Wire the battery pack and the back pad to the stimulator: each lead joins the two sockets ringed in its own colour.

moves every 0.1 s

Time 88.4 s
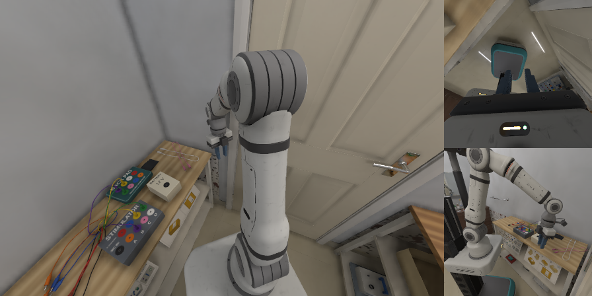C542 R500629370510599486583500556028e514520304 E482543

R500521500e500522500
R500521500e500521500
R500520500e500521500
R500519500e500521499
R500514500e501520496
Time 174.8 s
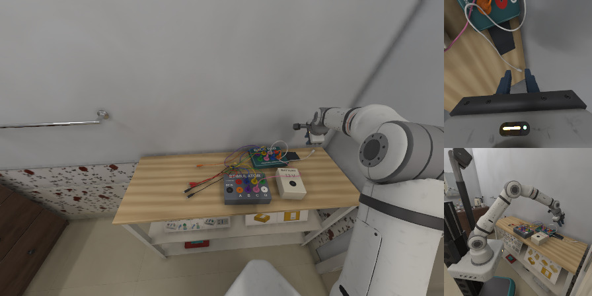C542 R613624395524586545501454589027e570539285 E546543

R530511515496487486500
R529511515496487485500
R528512515496487485500
R527512515495487485500
R527512514495486486500
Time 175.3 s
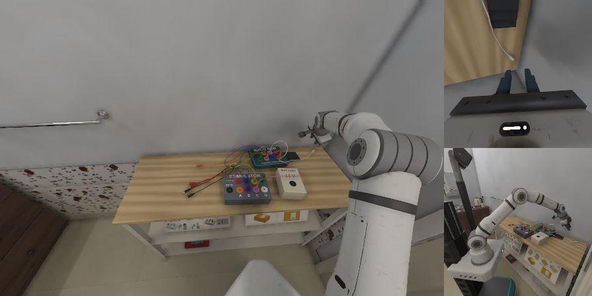C542 R628630402535582544468466589027e575549294 E546543

R525514513496486486500
R523517512496487485500
R518520510496487485500
R514523508496486486500
R510525505496486486500
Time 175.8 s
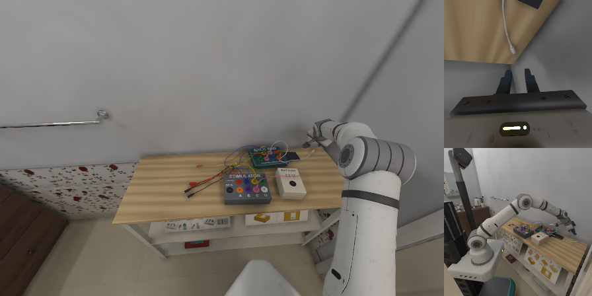C542 R638639407543577547443483580027e580559300 E546543

R507526504496487486500
R504525503497489487500
R502522501497491490500
R500513500498494494500
R500504500
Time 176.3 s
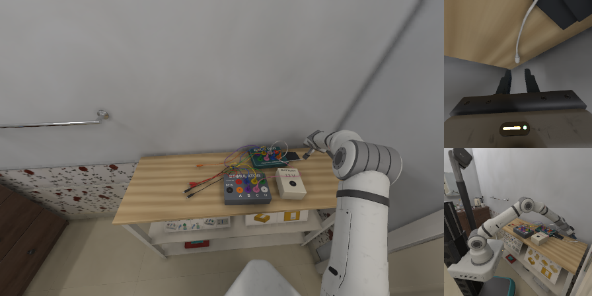C542 R640650409549571551427500568027e581564303 E546543

hold
hold
R505514506500503501500
R510526512500505501500
R511529513
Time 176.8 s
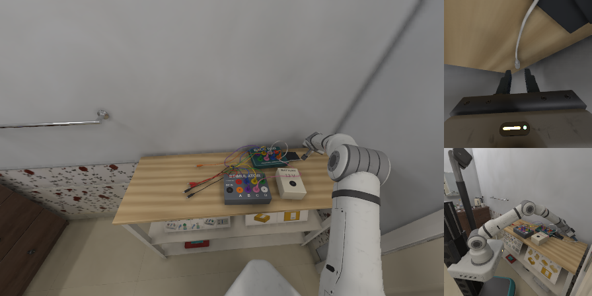C542 R642657412550571549430500572027e582570306 E546543

R509519509
R505511504
R502508502
R500504500
hold
